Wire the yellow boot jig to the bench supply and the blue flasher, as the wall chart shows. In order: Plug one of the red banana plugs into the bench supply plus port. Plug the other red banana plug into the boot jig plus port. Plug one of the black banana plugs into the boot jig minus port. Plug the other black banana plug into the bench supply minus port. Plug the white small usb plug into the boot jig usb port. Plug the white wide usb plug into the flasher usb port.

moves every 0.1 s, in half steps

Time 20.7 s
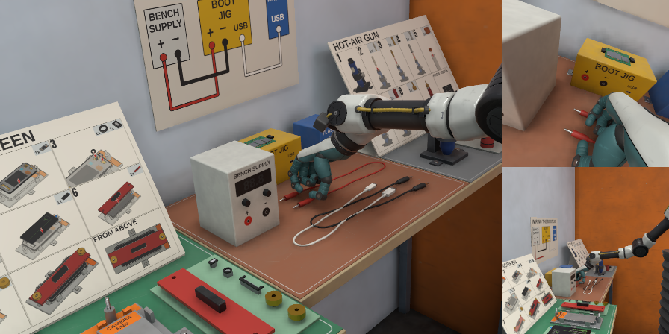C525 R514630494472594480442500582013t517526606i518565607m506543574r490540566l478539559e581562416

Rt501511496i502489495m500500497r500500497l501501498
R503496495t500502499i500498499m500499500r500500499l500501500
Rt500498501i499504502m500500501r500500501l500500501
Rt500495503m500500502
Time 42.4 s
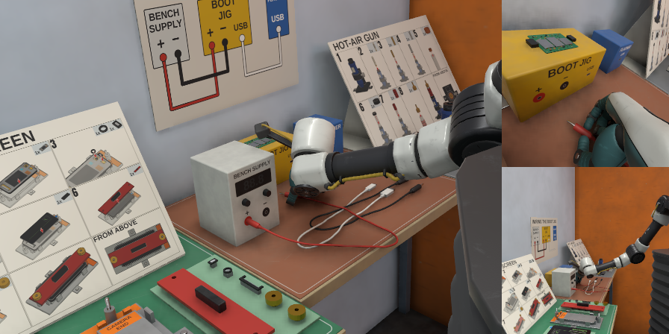C525 R508635502468594513539500592004t518532606i519557608m507544574r490540566l479539559e570571417

Ri500495500
Ri500495500
Rt500503499i500498498m500500499r500500499
Rt500508497i501496496m500500497r500500497l500501498
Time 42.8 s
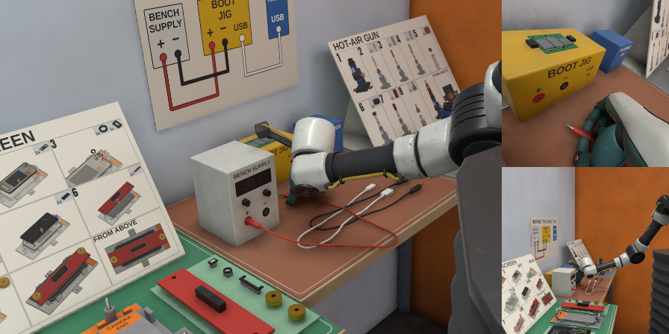C525 R508635502468594513539500592003t518530606i519553608m507544574r490540566l479539559e570571417

Rt501511496i502494495l501500497
Rt500508497m500500497r500500497l501500497
Rt500507497i501491496m500500497r500500497l501500497
Ri500490495m500500497r500500497
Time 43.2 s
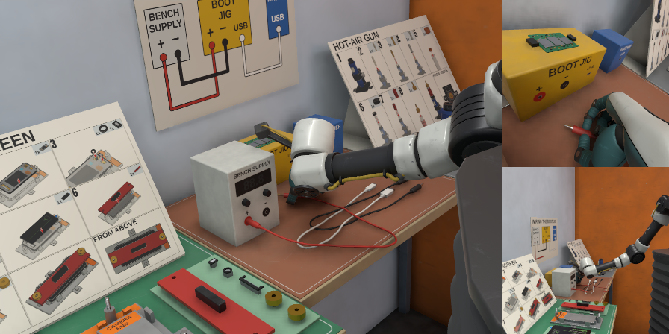C525 R508636502468594513538500592000t518535605i520554607m507544570r490540562l479539556e570571416

Rm500500497r500500497l500500498
R502500498i502491495m500500497r500500497l500500498
hold
Rt501508496i501490494m500500497r500501497l500501498
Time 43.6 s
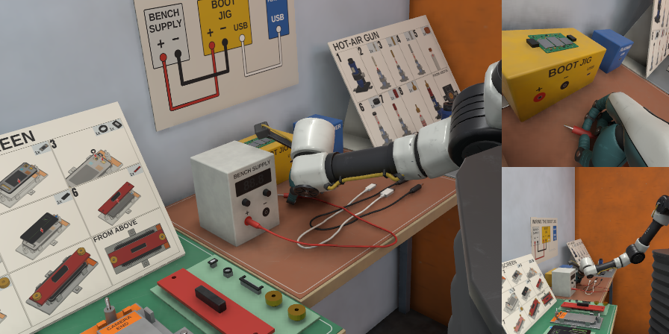C525 R508635502468594513539500592000t518535606i521554608m507544566r490540559l479539553e570571416

R500494498i500489494m500500497
R500486498i500489493
R500476500t501507496i499490494m500501498r499501499l500501499
R502468498t501504498i498494496
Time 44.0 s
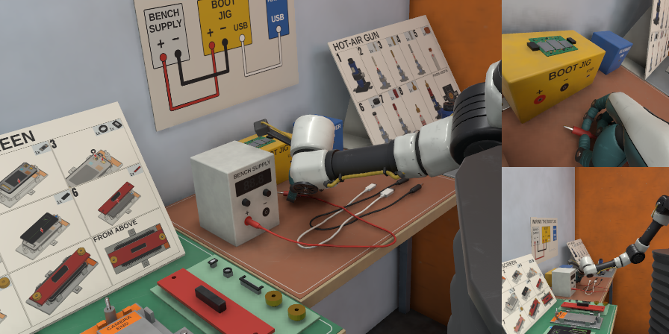C525 R508634502468594513539500592000t517535606i521554608m507544563r490541557l479540552e571571417

R501462496t501502498i499495497r500501499l500501499
R502456498r500502499l500501499
R500450498
R500452498
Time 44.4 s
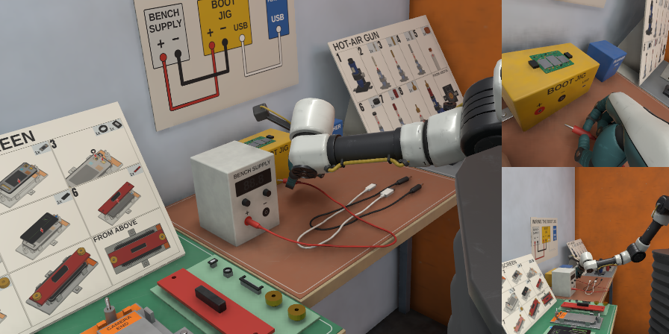C525 R508627502468594513539500592000t518534606i519554608m507545563r490543556l478542551e575570419

R500470498
R500486498
hold
hold
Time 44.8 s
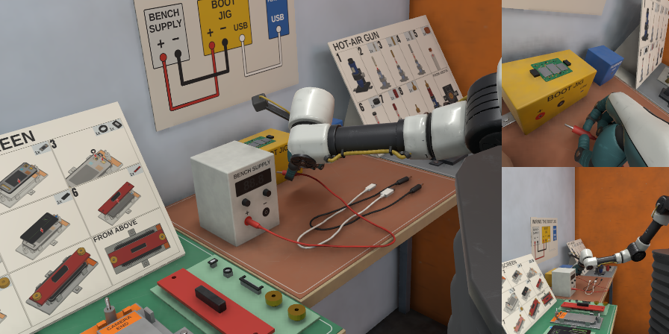C525 R508622502468594513539500592000t518534606i519554608m507545563r490543556l478542551e577569420

hold
R497486496491510505500
R493474493481520509500
R488468488477524511500i501494496
R487474484476522514500
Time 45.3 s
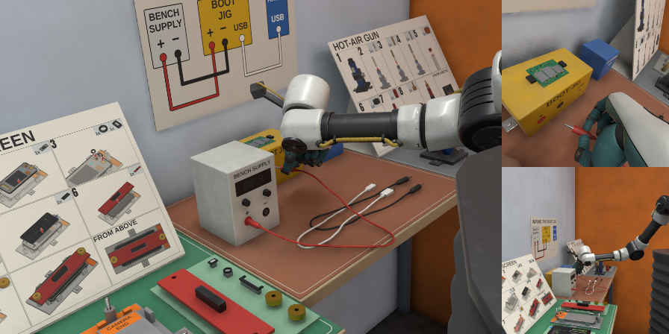C525 R507618500464593507548512587000t518534606i519554608m507545563r490543556l478542551e575567423

R485486480476522516500i501494497
R485498480478524515500
R482508486478524515500
R481516497480524517500
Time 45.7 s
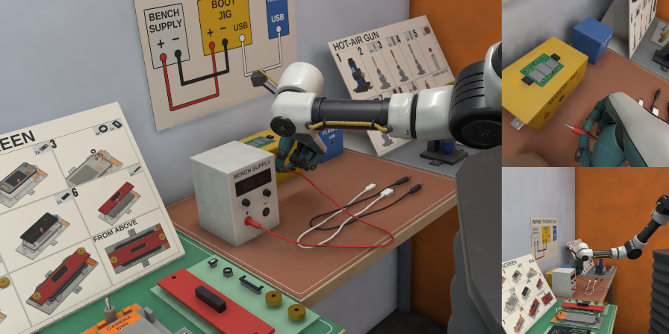C525 R503618497455589499559531574000t518534606i519554608m507545563r490543556l478542551e572565424

R482520505480524517500
R485520510482522517500
R484520514488514514500
R484522516493508507500
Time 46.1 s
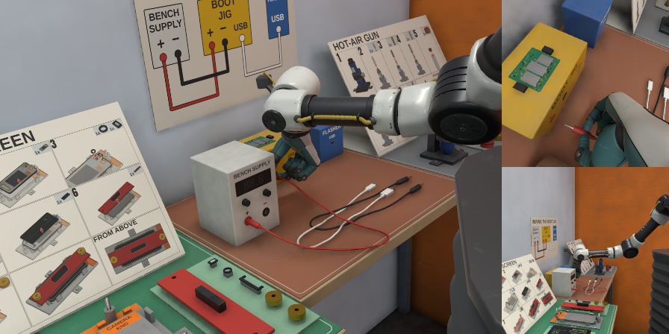C525 R499623499444583496565547560000t518534606i519554608m507545563r490543556l478542551e566563426

R486518514
R489510510t500503498i501493496
Rt500502499i501494497
R500498498
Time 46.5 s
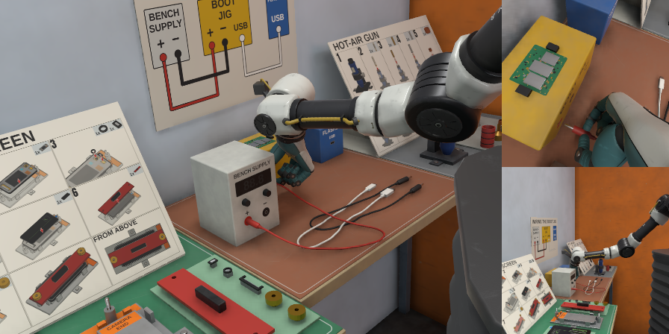C525 R497626502443582495565548559000t518534606i519554608m507545563r490543556l478542551e559562425

hold
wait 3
R501496496
hold
hold
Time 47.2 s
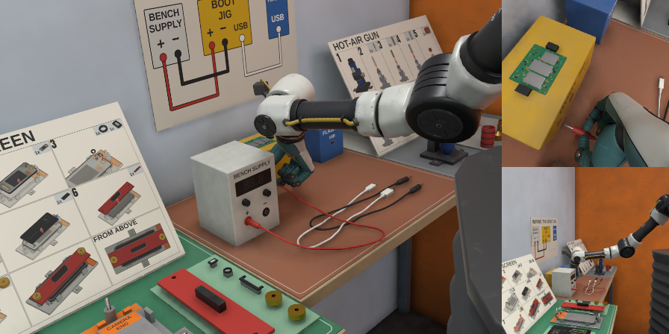C525 R497626501443582495565548559000t518534606i519554608m507545563r490543556l478542551e559562425

hold
R500494500
R496494503
R494494503
R494496503
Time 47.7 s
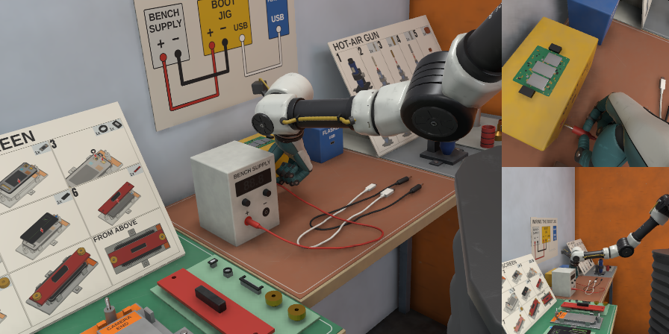C525 R496626502443582495565548559000t518534606i519554608m507545563r490543556l478542551e558561426

R497496505
R495494505
R495496505
R494496503
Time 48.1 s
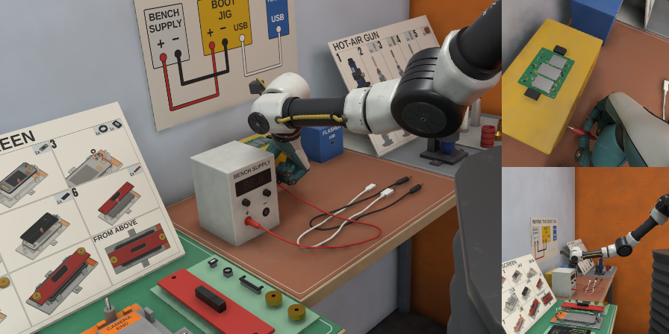C525 R495626504443582495565548559000t517534606i519554608m507545563r490543556l478542551e554560426

hold
R500494500t501504498i501493496
Rt501505497i502492495
Rt501506496i502491494
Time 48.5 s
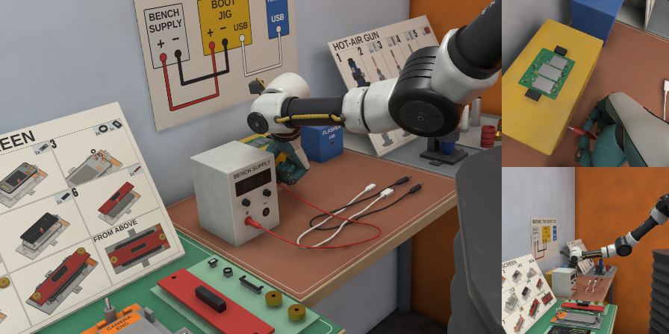C525 R495626504443582495565548559000t517534606i519554608m507545563r490543556l478542551e554560426

Rt501507496i502490494
R496494501t502512493i503485490m500500501r500500501l500500501
R492494503t503517490i504482486
R489492506502500502500i504481486
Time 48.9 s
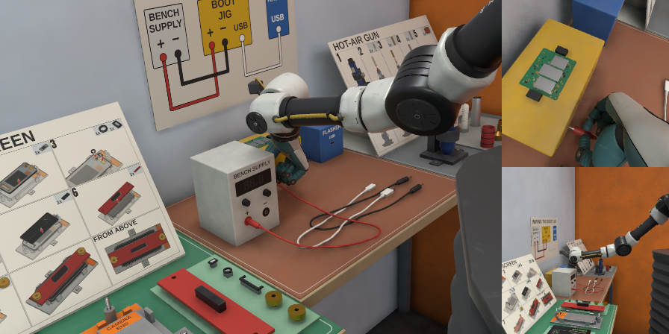C525 R494626504443582495565548559000t517535606i519554608m507545563r490543557l478542551e552559426

R489492508t504519489i505480485m500500499r500500499
R489494508t503519489
R487492508l501500499
R485490510
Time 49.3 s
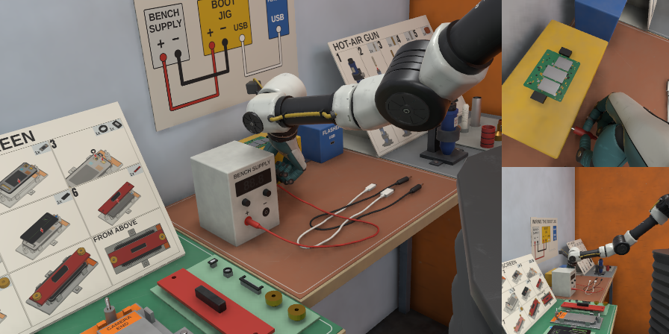C525 R493626506443582496565548558000t516535606i519554608m507545562r490543556l478542551e549557426

R484490513
R484490513
hold
hold
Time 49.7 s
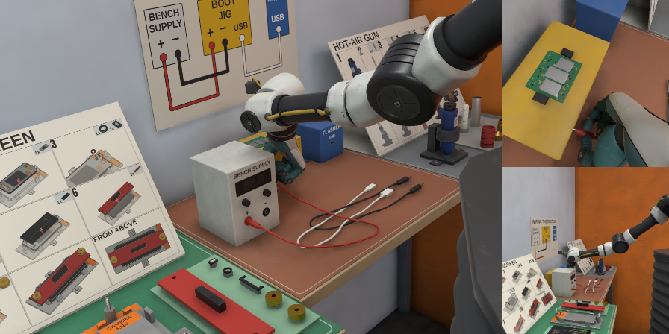C525 R493626506443582496566548558000t514535605i519554608m507545562r490543556l478542551e546555426

hold
R485488508
R483486507
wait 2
R482484505
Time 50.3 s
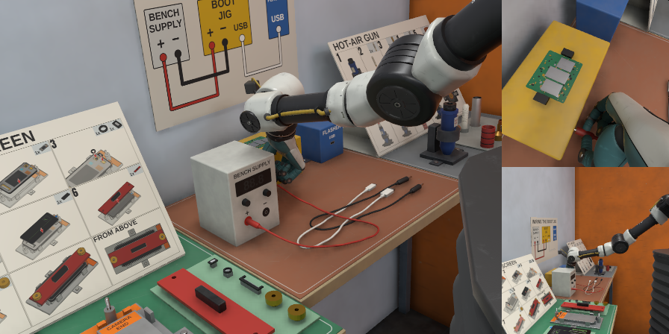C525 R493626506444583496566548558000t514535605i519554608m507545562r490543556l478542551e546555426

hold
R484484504
hold
hold
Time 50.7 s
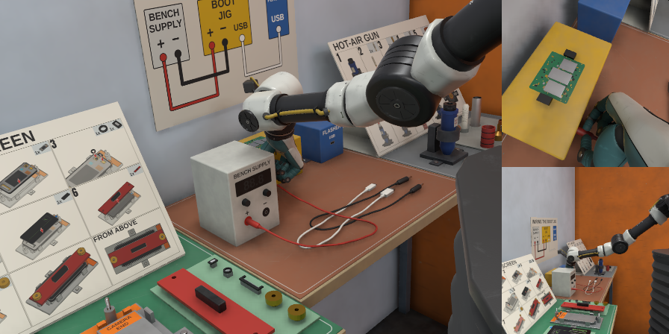C525 R492626507444582496566548558000t515535606i519554609m507545562r490543556l478542551e546555427

R494488499
R499492496
R501492494
R503494493
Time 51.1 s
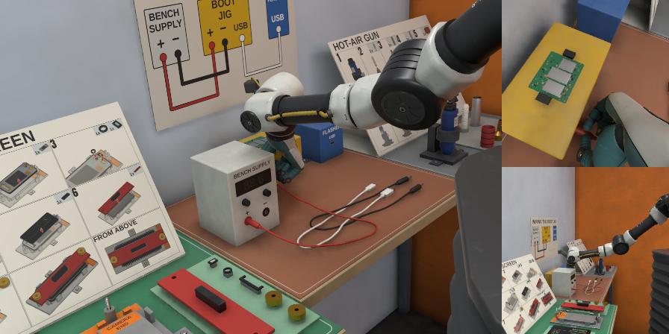C525 R492626506443582496565548559000t516535606i519554609m507545562r490543556l478542551e548557426

hold
hold
Rt502515492i503484490
R499494496t500505498i501494497
R500494498t500499500i500501500
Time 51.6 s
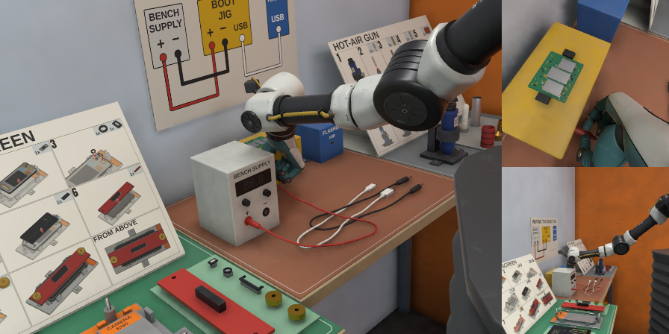C525 R492626506443582496565548559000t516535606i519554609m507545562r490543556l478542551e549557426

Rt500496500i499503500
Rt501495500i500504499
Rt500487501i498515498m500499505r500498504l500499503
Rt501491501i499516497m500499506
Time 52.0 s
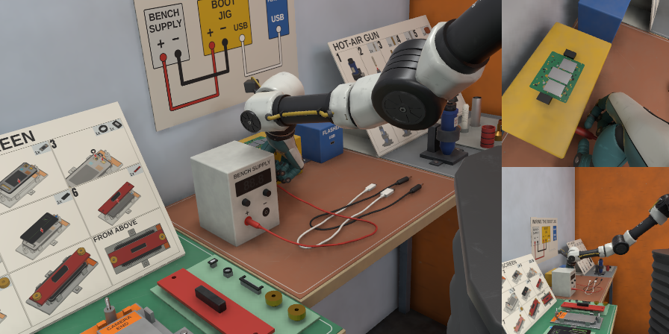C525 R492626506443582496565548559013t516526607i517565608m507544565r490542557l478541552e548557426

Rt501496500i499510499m500501507r500498507l501498506
Ri500501500m499500506r500499505l500499503
Rm499500505r500500503
Rm500499504r500500502l500500502
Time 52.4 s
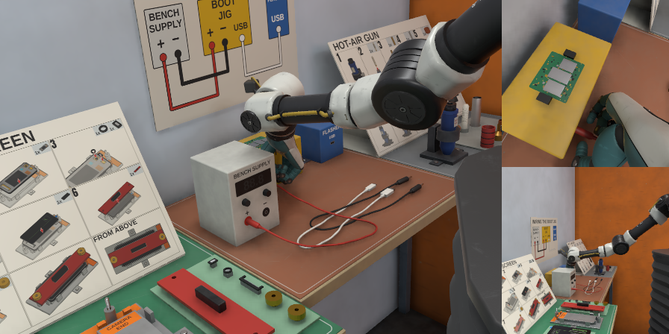C525 R492626506443582496565548559017t517525606i517569607m506544572r490541563l478540556e548557426

R503494495r500500502
hold
Rr500500502l500500502
hold
hold
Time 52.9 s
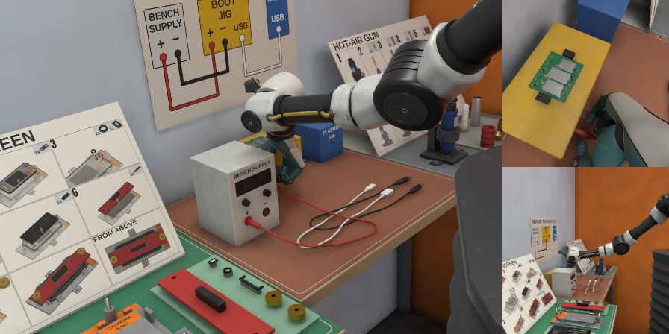C525 R492626506443582496565548559016t517525606i517569607m507544574r490540566l478540559e549557426

R509482491
R518468483l501499501
R529458480502504498500
R539458478501510496500
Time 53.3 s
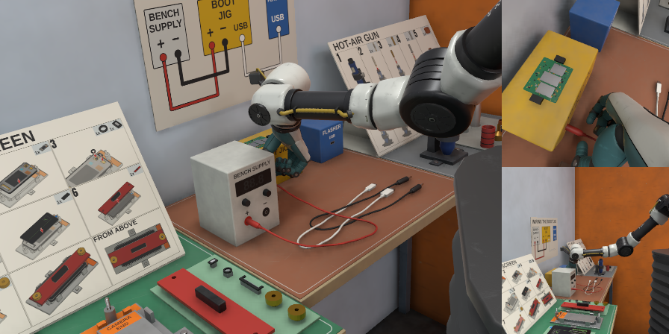C525 R496620503444583498567547558016t517525606i517569607m507544574r490540566l479539560e558560427

R552462480505516493500
R560468485507520491500
R574476493506526489500
R585484500508530487500
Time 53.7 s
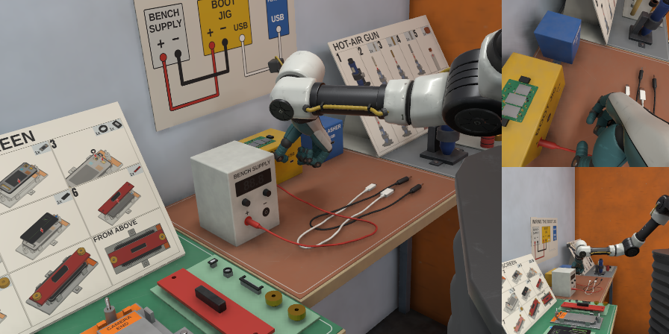C525 R508615502449586509576541550016t517525606i517569607m507544574r490540566l479539560e572562428

R593492502508532483500
R592496505508534483500
R590496507506534483500
R590498507505534481500
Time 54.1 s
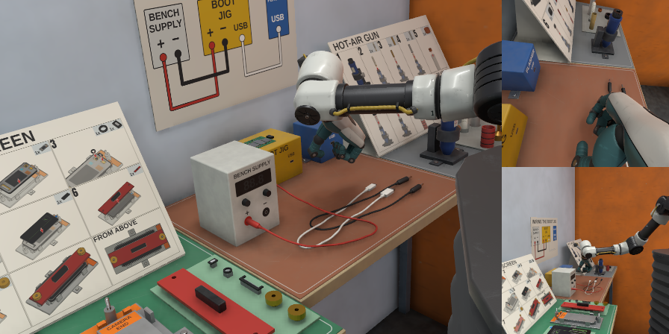C525 R530615504465590525592527529016t517525606i517569607m507544574r490540566l479539560e583560430

R588498509503534481500
R588500507503534481500
R590500509503534481500
R588506507501532482500
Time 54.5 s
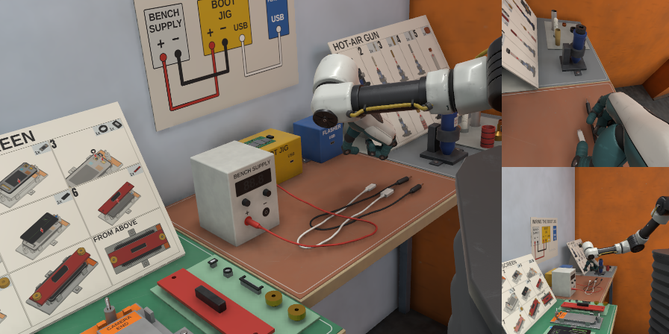C525 R549616507485593534599514506016t517525606i517569607m507544574r490540566l479539560e588558432

R582514508499532482500
R572524508497530482500
R557534506498528484500
R541540504500522488500
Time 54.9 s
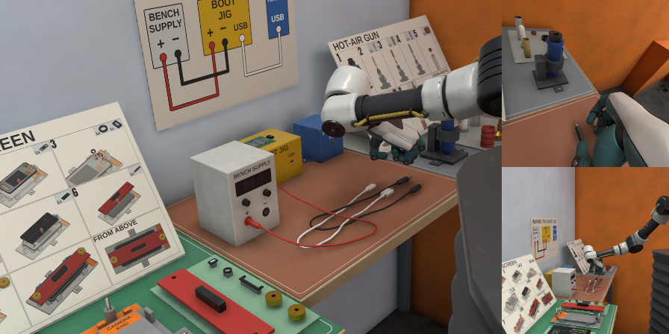C525 R563621509501594534599504487016t517525606i517569607m507544574r490540566l479539560e584558432

R528544500501512492500
R520542497499504496500
R512524496
hold
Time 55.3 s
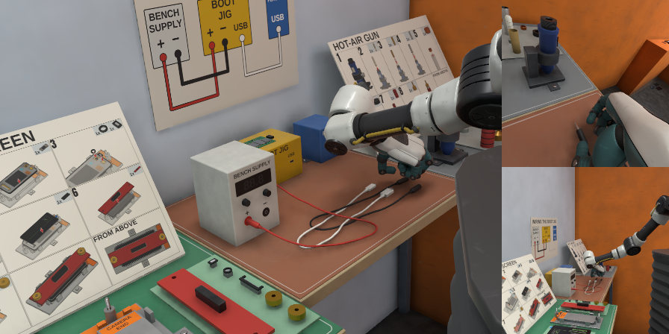C525 R567630509506594533598500482016t517525606i517569607m507544574r490540566l479539560e577561430

R502496498
hold
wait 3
R498496498
R496496499
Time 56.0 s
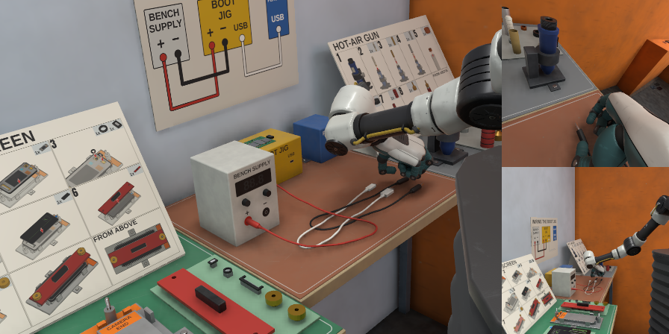C525 R568630509506594533598500482016t517525606i517569607m507544574r490540566l479539560e577561430

hold
hold
hold
R501506494
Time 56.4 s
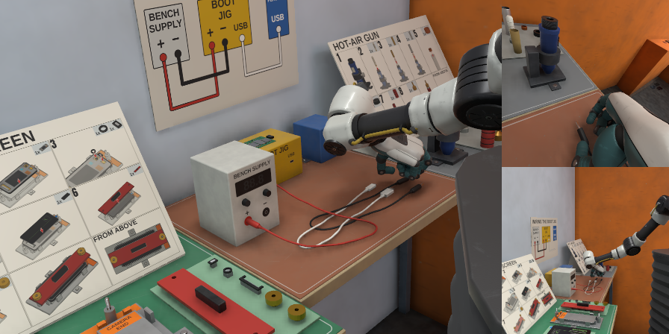C525 R567630509506594533598500482016t517525606i517569607m507544574r490540566l479539560e576561430

R501518492502500500500
R501522492
R499518496
R500510498
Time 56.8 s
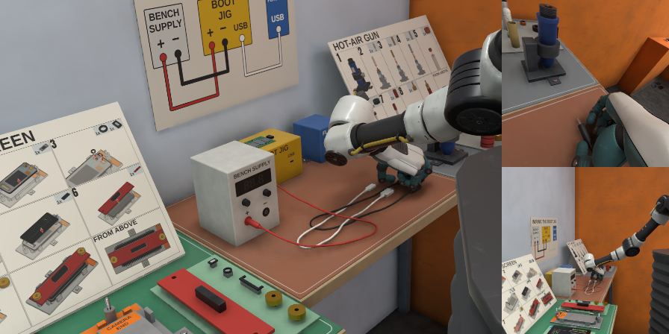C525 R567635509506594534598500482016t517525606i517569607m507544574r490540566l479539560e573562428

R499506496
hold
R499502496500500500500
hold
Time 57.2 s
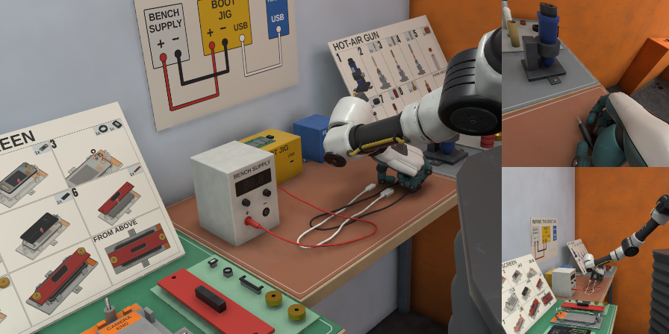C525 R567635509507594534598500482016t517525606i517569607m507544574r490540566l479539560e570562428

R499502496
hold
Rt500505500i500495500
hold
hold
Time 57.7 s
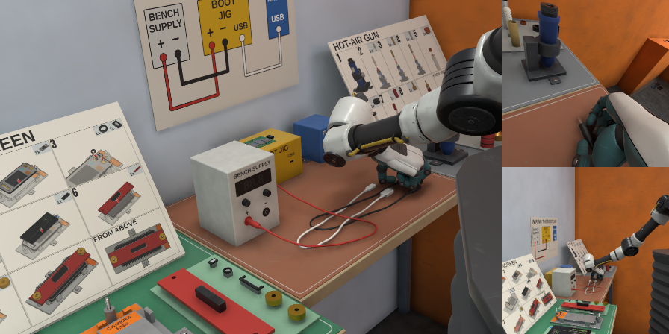C525 R567635509507594533598499482012t517528606i517566608m507544574r490540566l479539560e570562428

Ri500495500
Rt500501500
Rt500502500i500495500
Rt501503500i501495500
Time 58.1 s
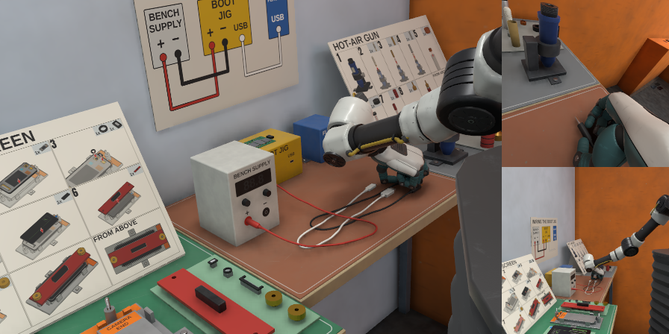C525 R567635509507594533598499482007t517530606i518561608m507544574r490540566l479539560e570562428

Rt501504500i501495500
Rt500498500i501495500
Rt500501499i500498499l500500499
Rt500504497i500496497m500500498r500500498l500501498
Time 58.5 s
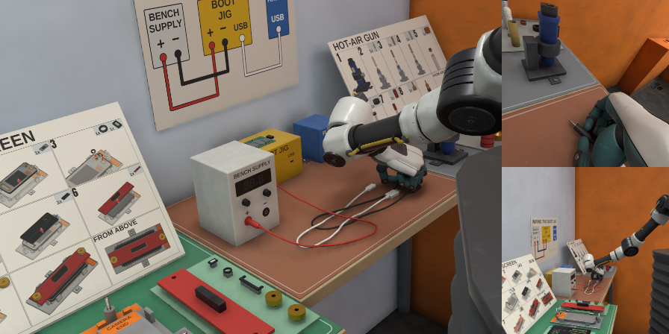C525 R567635509507594533598499482004t518531607i519557608m507544574r490540566l479539560e570562428

Rt501509496i501494496m500500497r500500497l501500497
Rt501508496i501494496m500500497l501500497
Rt501509497i502492496m500500497r500500497l501500497
Rm500500497r500500497
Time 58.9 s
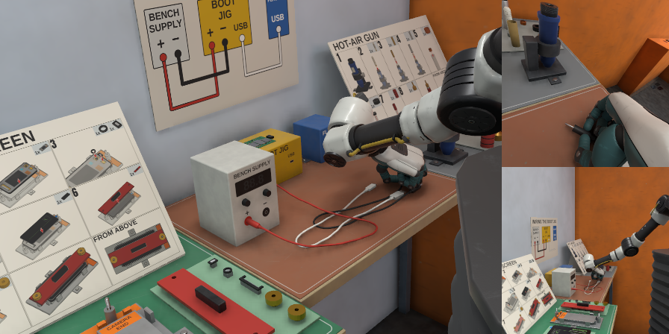C525 R567635509507594533598499482000t518535605i519556607m507544571r490540563l479539556e570562428

Rm500500497l500500498
Rm500500497r500500497l500500498
Ri500491496m500500497l500500498
Rt501511494i500489494m500500497r500501497l500501498
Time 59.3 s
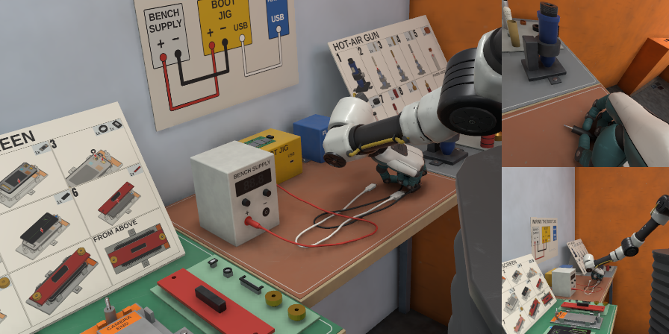C525 R567635509507594534598500482000t518535606i520555607m507544567r490540560l479539554e570562428

R499494494t502514492i502487492m500500497l500501498
R499486494i501486491r500501498
R502476498t502516491i498485490m500501498r500501498l500501499
R502468498t502511495i501489494l500501499
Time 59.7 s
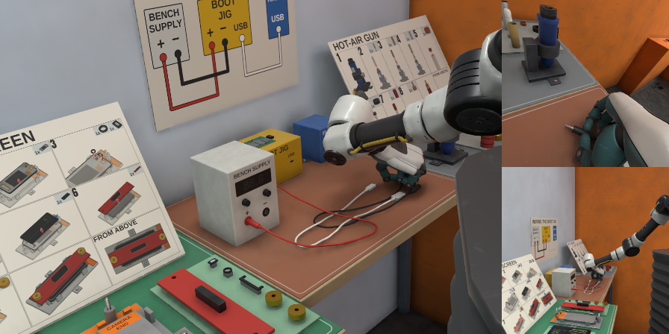C525 R567633509506594534598500482000t517535606i519555608m507544564r490541557l478540552e573562428

R502460498t502507497i501493496r499501499
R499452496r499501499l500501499
R499450496i499492495r500502499
R501454496
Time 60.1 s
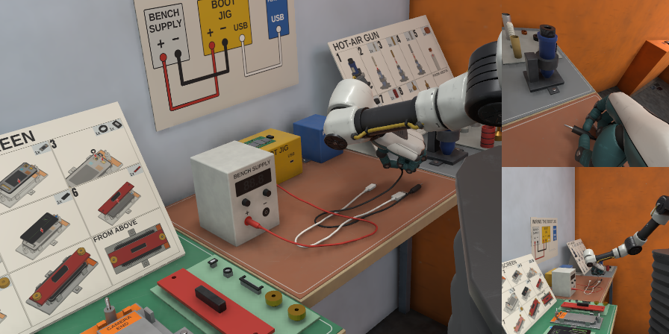C525 R567625508506594534598500482000t518535606i519555608m507545563r490542556l478542551e581560430

R502470498i501493496r500501500
R500486498
hold
hold
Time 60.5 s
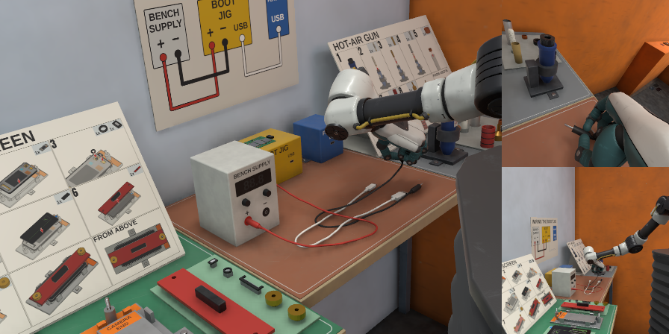C525 R567622509506594534598500482000t518535606i519555608m507545563r490543556l478542551e583559432

hold
R485484496501490504500
R467472493501480510500
R450470489502474514500
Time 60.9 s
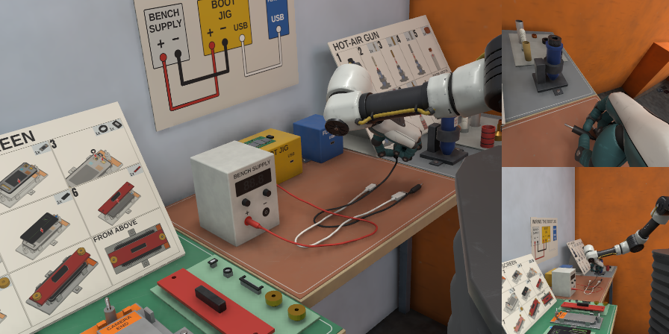C525 R562619508499594535599504491000t518535606i519555608m507545563r490543556l478542551e587557432

R438476489501470518500
R430484488501466518500
R428492490499466518500
R426496491499466518500
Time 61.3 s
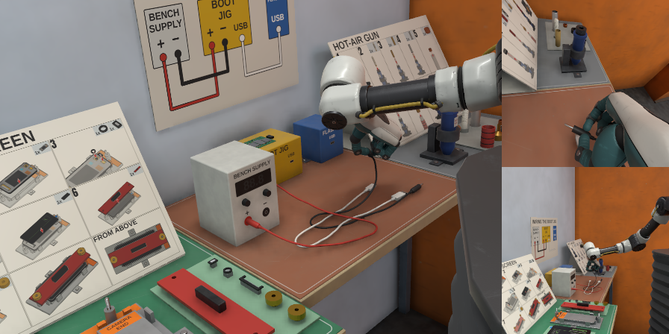C525 R547616506479592532598517514000t518535606i519555608m507545563r490543556l478542551e591556433

R426498491497466519500
R426500491497466519500
R426502491495466519500
R428502490494466517500
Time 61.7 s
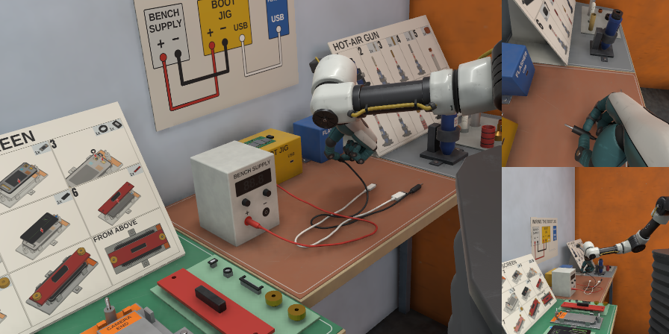C525 R531617504461589522588530536000t518535606i519555608m507545563r490543556l478542551e589558431

R426500493492466517500
R426502495492468517500i502492495
R427508499492468515500
R432516508490468516500
